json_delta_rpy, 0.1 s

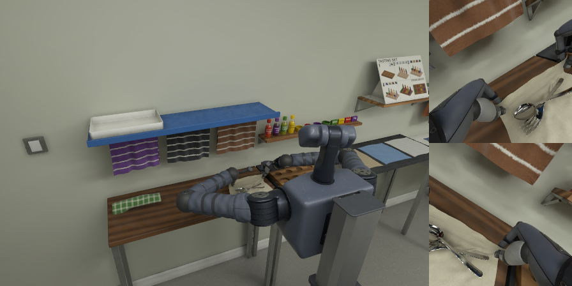R 611 -89 909, 16 19 -97, 98 8 18, 0, tips 13 40 125, 17 50 125, 7 45 63, -10 43 56, -22 42 51. L 591 115 913, 18 -22 -96, -98 6 -20, 0, tips 12 -42 125, 17 -51 126, 6 -45 63, -10 -43 56, -22 -42 51. Base. Camera -568 616 1816, 84 -29 -45, -32 -95 -1

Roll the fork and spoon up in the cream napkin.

{"right": {"position": {"x": -3.0, "y": -0.2, "z": 0.0}, "rotation": {"roll": -0.2, "pitch": -2.2, "yaw": -0.2}}, "left": {"position": {"x": -3.2, "y": 0.2, "z": 0.2}, "rotation": {"roll": 0.4, "pitch": -2.5, "yaw": -0.9}}}
